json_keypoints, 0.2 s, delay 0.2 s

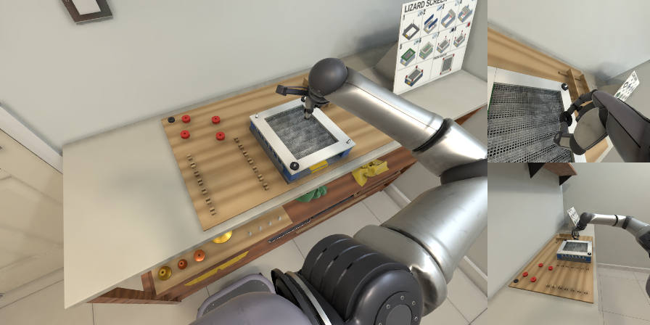R 439 -403 1001, 0 0 -100, 66 -75 0, 10, tips 14 24 90, 15 54 91, 5 37 54, -8 36 48. Base. Head -27 56. Camera 114 -35 1416, 51 -25 -83, -45 -89 0
{"arm": {"points": [438.3, -403.1, 1120.5, 429.2, -391.8, 1000.5, 448.7, -414.1, 1000.6], "thumb": [14.4, 23.7, 90.1], "index": [15.1, 54.4, 91.3], "middle": [5.3, 37.3, 54.4], "ring": [-8.3, 35.6, 48.3]}, "base": [0.0, 0.0, 0.000], "head": [-0.464, 0.970]}

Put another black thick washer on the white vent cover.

{"arm": {"points": [349.7, -461.2, 1117.9, 343.5, -453.3, 997.9, 356.3, -468.8, 997.9], "thumb": [14.3, 25.3, 88.9], "index": [14.8, 51.2, 89.5], "middle": [5.3, 36.8, 55.1], "ring": [-8.3, 35.7, 48.2]}, "base": [0.0, 0.1, 0.000]}
